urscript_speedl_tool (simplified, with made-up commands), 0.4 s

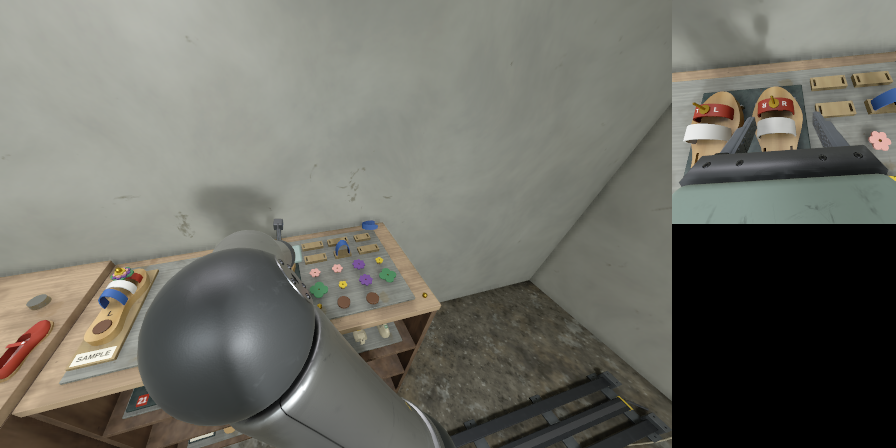R -170 519 512, -18 70 70, 97 0 25, 81. Base. Camera 623, 0 60 80, 100 0 0

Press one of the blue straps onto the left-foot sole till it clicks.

speedl(in_tool([0.032, 0.033, -0.019, 0.00, -0.10, -0.01]), a=5)
rq_move(67)
set_base([0.000, 0.000, 0.000])
